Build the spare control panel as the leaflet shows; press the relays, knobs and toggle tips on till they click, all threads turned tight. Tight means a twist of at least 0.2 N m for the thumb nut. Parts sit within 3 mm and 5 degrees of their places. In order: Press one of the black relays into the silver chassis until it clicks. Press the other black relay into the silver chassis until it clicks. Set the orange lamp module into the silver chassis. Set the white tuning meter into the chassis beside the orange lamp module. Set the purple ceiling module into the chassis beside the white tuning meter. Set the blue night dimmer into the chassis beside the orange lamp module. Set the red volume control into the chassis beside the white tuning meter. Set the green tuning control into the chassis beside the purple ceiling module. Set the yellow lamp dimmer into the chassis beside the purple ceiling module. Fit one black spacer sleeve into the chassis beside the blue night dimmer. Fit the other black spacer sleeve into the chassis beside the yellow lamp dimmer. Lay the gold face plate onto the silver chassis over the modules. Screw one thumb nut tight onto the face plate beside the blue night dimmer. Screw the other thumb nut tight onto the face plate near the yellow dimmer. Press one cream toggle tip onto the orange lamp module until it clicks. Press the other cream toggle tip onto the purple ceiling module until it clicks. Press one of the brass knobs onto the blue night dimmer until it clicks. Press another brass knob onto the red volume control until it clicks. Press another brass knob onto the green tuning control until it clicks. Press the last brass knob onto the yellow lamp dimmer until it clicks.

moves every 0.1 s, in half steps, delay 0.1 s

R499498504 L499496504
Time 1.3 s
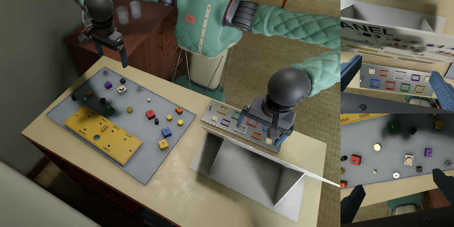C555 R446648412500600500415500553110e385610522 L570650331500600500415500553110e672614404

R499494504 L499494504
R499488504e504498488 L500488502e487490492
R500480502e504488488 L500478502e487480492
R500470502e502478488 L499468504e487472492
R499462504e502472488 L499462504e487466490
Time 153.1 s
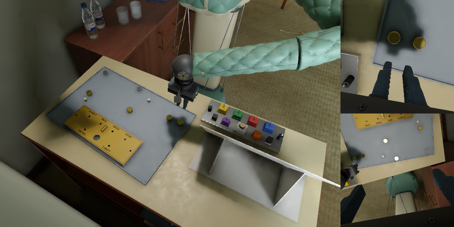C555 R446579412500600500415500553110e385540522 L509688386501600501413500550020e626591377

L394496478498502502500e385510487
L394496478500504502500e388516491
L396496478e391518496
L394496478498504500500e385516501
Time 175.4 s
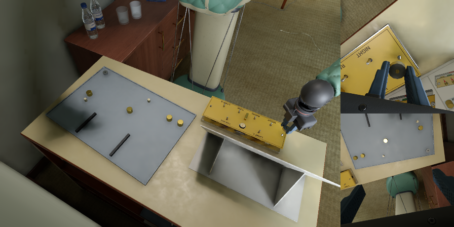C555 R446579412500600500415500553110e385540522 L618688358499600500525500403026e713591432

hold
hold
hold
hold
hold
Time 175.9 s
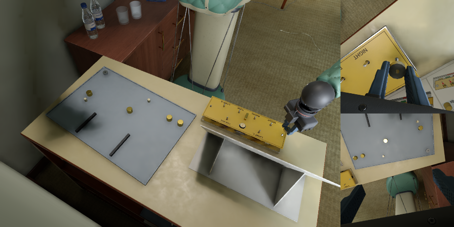C555 R446579412500600500415500553110e385540522 L619688358500600501525501403026e713591432

L497494504
L495494505
hold
hold
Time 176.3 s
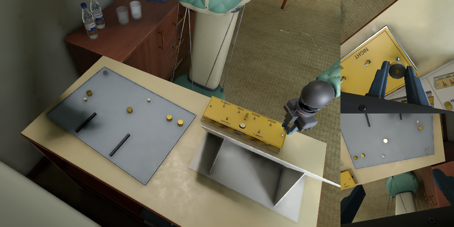C555 R446579412500600500415500553110e385540522 L618688358500600501525501403026e713591432

hold
L500504502500498502500
L500510502500494502500
L500518502500492500500
L500522502498492500500
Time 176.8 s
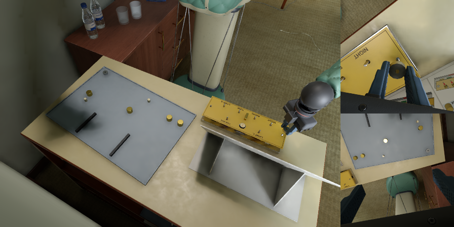C555 R446579412500600500415500553110e385540522 L618690358499600501527501404026e713592432

L500520502498494500500
L502516502500494500500
L501510504
L499506504
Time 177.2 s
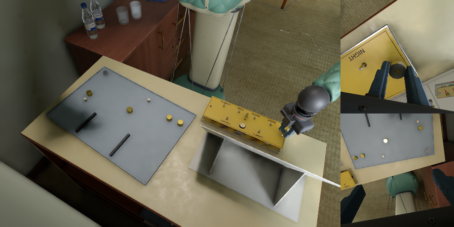C555 R446579412500600500415500553110e385540522 L619695358500600501532501405026e712592430

L499502504
L500502502
L500502502
L498502502500506500500
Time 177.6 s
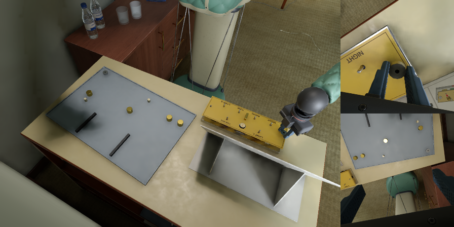C555 R446579412500600500415500553110e385540522 L619696358500600501532501405026e711592430

L500500502500546500500
L500498502500588500500
L499498504500608500500
L499498504500614500500
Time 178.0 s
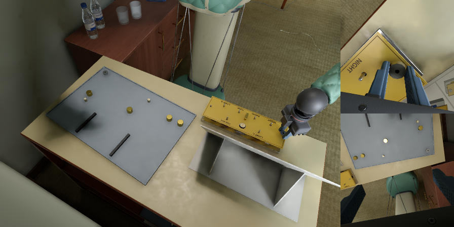C555 R446579412500600500415500553110e385540522 L619697358500600501490501400026e711593430

L499498504500610500500
L499498504500614500500
L499498504500612500500
L499498504500614500500
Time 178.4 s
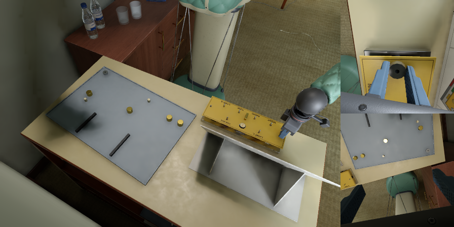C555 R446579412500600500415500553110e385540522 L619697358500600500428500431026e711593430

L499498504500614500500
L499498504500612500500
L499498504500612500500
Re506504487 L499498504500614500500e490498486
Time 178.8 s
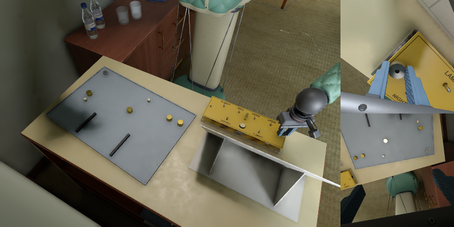C555 R446579412500600500415500553110e385540522 L619697358500600500400500506026e711593430

L499498504500614500500
L499498504500628500500
L500498502500632500500
L500498502500618500500
